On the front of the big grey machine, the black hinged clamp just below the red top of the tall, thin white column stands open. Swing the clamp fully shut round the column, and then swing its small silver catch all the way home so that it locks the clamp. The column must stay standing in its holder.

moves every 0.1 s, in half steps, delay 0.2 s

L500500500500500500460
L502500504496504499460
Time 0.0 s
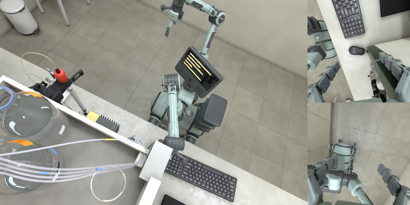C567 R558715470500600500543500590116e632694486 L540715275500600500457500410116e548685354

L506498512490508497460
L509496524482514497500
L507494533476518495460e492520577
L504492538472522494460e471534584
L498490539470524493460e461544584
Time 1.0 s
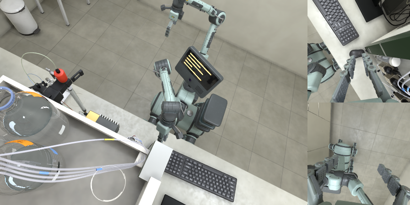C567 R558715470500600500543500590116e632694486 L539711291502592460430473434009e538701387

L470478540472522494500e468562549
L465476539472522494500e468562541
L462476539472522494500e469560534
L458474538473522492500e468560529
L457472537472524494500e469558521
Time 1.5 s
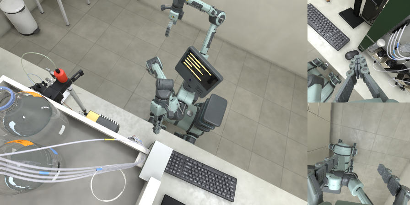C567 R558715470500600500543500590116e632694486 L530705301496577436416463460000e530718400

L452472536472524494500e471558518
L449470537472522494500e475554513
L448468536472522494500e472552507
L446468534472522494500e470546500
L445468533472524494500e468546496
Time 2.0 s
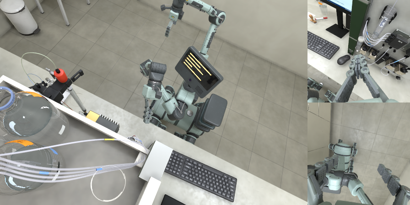C567 R558715470500600500543500590116e632694486 L517696312485558420408462490000e522734404

L445466533472524494500e469542491
L443466532472522494500e468540486
L440466532472522494500e466538482
L439464531472524494500e467532477
L443464529472524494500e468530476
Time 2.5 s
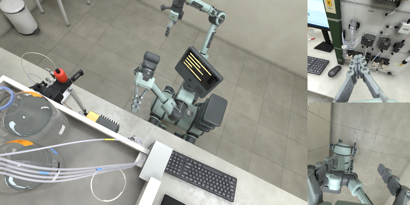C567 R558715470500600500543500590116e632694486 L501687321469536412407470520000e513746401

L444464528470524493500e467524470
L442462526469524494500e472522474
L441462525471524495500e485516486
L443462525472524494500e499510502
L450466522474522495500e500508503
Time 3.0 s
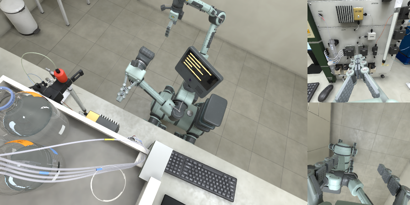C567 R558715470500600500543500590116e632694486 L485677329451514414413485547000e506752395

L459472517478518496500e495508496
L470480510482514497500e488506486
L480484507488510499500e485506481
L489490504493506500500e491502488
Le496500495
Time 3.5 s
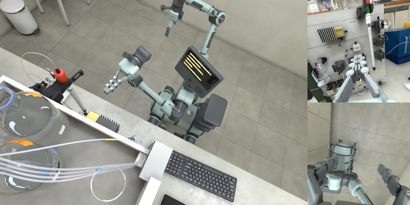C567 R558715470500600500543500590116e632694486 L474670333439501421421499561000e504753393

L500500500
hold
hold
R500496500 L500496500
R500486500e500486500 L500488500e500486500
R500474500e502472501 L500474500e500474500
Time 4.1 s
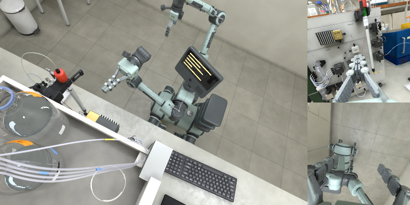C567 R558715470500600500543500590116e632694486 L474669333438500421421500562000e503753392

R500462500e500462500 L500462500e500462500
R500454500e497458498 L500454500e501452498
R500450500e497456498 L500450500e503448500
R500452500e498456499 L500452500e502452501
R500458500e500458500 L500458500e500458500
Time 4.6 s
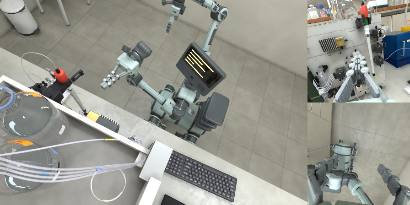C567 R558704470500600500543500590116e631684485 L474658333438500421421500562000e503742392

R500460500e500460500 L500460500e500460500
R500460500e500460500 L500460500e500460500
R500460500e500458500 L500460500e500460500
R500458500e500458500 L500460500e500458500
R500460500e500458500 L499462502e500460500
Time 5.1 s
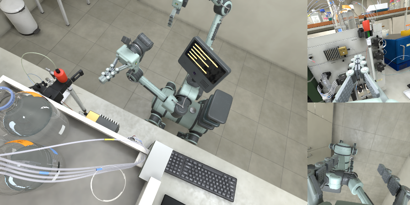C567 R558692470500600500543500590116e631672485 L474646333438500421421500562000e503730392

R500460500e500460500 L500460500e500460500
R500462500e500460500 L500460500e500460500
R500462500e500460500 L500460500e500460500
R500468500e503462502 L500468500e499468502
R500478500e504470505 L500480500e499478502
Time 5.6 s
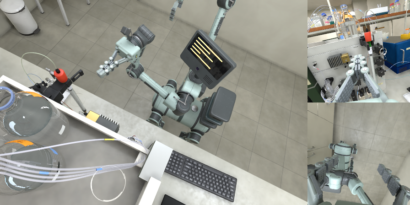C567 R558681470500600500543500590116e631661485 L474635333438500421421500562000e503719392

Le499492502
hold
hold
hold
hold
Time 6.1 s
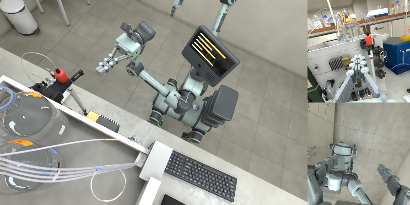C567 R558678470500600500543500590116e632657486 L474633333438500421421500562000e503717392

L493498492
L484500485
L475500476
L468500473
L460500480
L458500493500498500500
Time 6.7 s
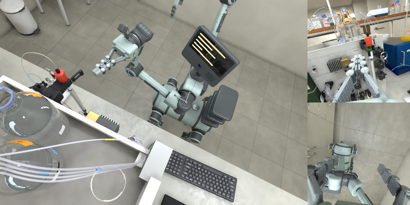C567 R558678470500600500543500590116e632657486 L470633329438500421421500562000e501717389

L465500506500496500500
R500500500 L472500517500494500500
L476500522500494500500
L476500522500492500500
L474500518500492500500
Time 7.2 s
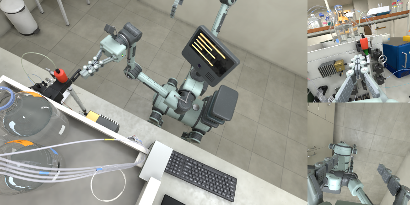C567 R558678470500600500543500590116e632657486 L460633329441500419419500559000e500717388

L472500511500494500500
L471500505500494500500e492498484
L470500503499494502500
L470498497499494502500
L470498493500494500500
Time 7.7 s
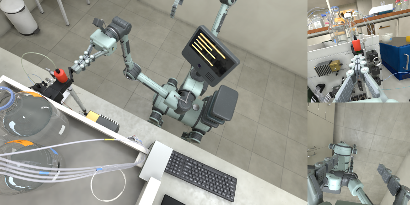C567 R558678470500600500543500590116e632658486 L453633333448500415415500552000e499717385

L477500487500494500500
L484500485500496500500
L488500489
L493500492
hold
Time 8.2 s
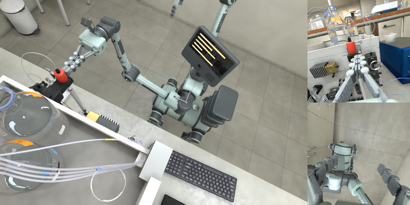C567 R558678470500600500543500590116e632657486 L446633330452500412412500548000e497715381

hold
L500500500
L504500508
L508500519
L512500524
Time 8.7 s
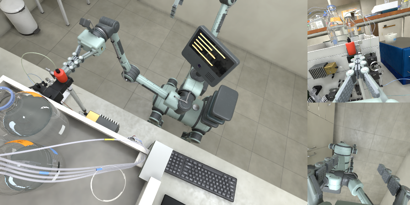C567 R558678470500600500543500590116e632657486 L446633330452500412412500548000e497715382

L508500516
hold
hold
hold
L499488502501502498500
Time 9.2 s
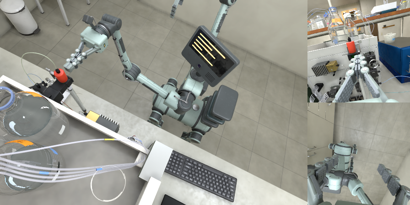C567 R558678470500600500543500590116e632657486 L448633334452500412412500548000e498715384

L496474502505504496500
L496460499509508494500
L494450498512510491500
L490446493513512490500
L487448487514514491500
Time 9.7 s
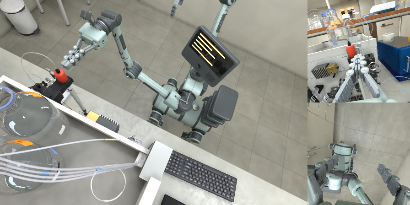C567 R558678470500600500543500590116e632657486 L447626334449506414414500551000e502702383

L481456475516516489500
L476464469516516489500
L474480468512514491500
L473494469508510496500
L471506468
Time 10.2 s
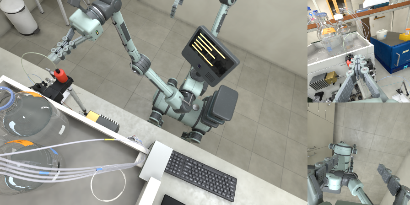C567 R558678470500600500543500590116e632657486 L442614328440523423421500561000e512677372

L471510468
L477514475
L485512483
L495510494
L502508501
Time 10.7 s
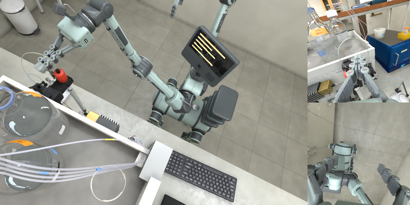C567 R558678470500600500543500590116e632657486 L436616320438526426423500564000e510678367

L504506508
L506504509
L507504513
L509506514
L509506517
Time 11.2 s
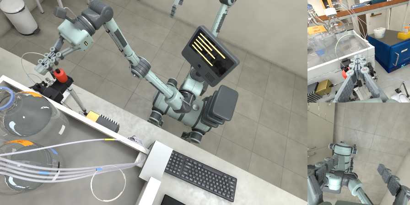C567 R558678470500600500543500590116e632657486 L436618322438525426423500564000e509680370

L511506521e496510509
L512508524e495514514
L512510524
L512514524
L514518521
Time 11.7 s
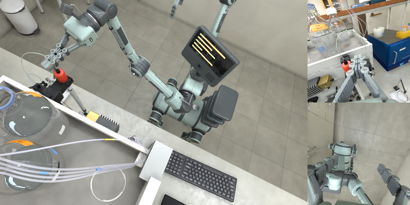C567 R558678470500600500543500590116e632657486 L439620327438526426423500564000e508684374

L512522517
L509524514
L507522510
L505520506
L503516502
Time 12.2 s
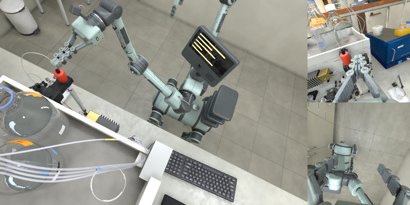C567 R558678470500600500543500590116e632657486 L442625332438525426423500564000e506691380

L503516502
L507514498
L504516498
hold
L502516497
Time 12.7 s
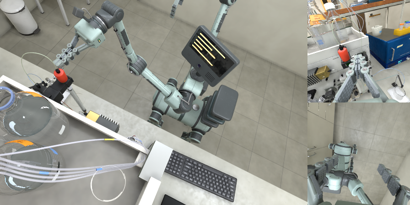C567 R558678470500600500543500590116e632657486 L442627333437523426424499565000e505695382

hold
hold
L504504498
L506492499
L514482511
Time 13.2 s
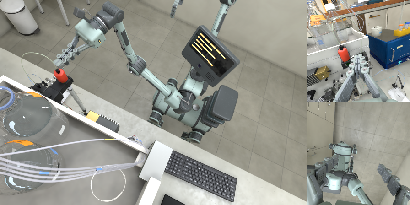C567 R558678470500600500543500590116e632657486 L442627333437523426424499565000e505694382

L528474526501500498540
L537480543500500500540
L542492550500500500540
L546502558500500500540
L548508559500500500540e511516531
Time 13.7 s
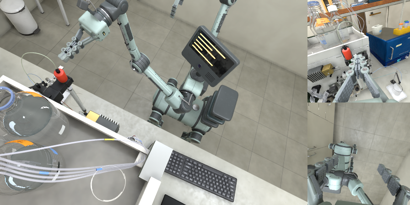C567 R558678470500600500543500590116e632657486 L449623340438526426423500564000e510689385

L546514555500500500540
L539516548500500500540
L531512536501500498540
L522508524501498498540
L512504511500498500540
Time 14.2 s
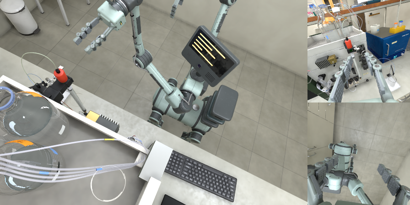C567 R558678470500600500543500590116e632657486 L461626355438525426423500564050e513694394

L500502503500500500540
L498502499500500500533
hold
L500500500
hold
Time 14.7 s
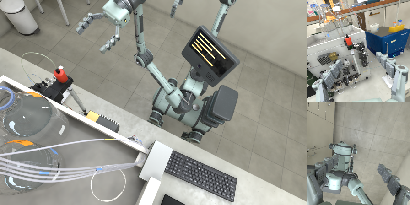C567 R558678470500600500543500590116e632657486 L463627357438525426423500564116e514695395

hold
hold
hold
hold
hold
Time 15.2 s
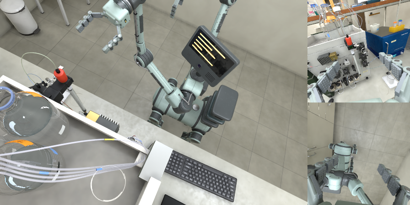C567 R558678470500600500543500590116e632657486 L463626357438525426423500564116e514695395

hold
hold
hold
hold
hold
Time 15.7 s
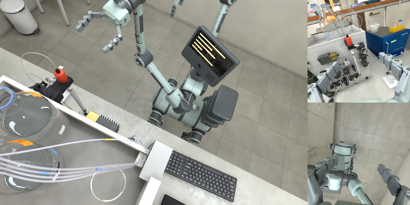C567 R558678470500600500543500590116e632657486 L463626357438525426423500564116e514695395

done
